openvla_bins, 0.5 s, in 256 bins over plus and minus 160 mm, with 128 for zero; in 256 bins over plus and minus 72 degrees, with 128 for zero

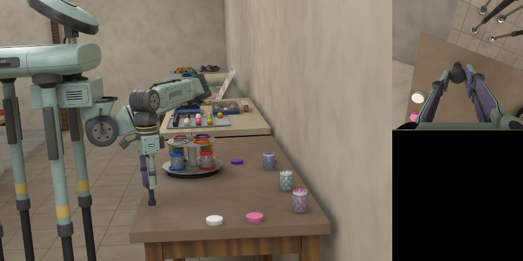R -136 154 1486, 6 98 20, -33 -17 93, 32. Base. Camera 539, -5 -98 -20

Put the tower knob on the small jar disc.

148 76 198 126 88 120 2 128 128 128
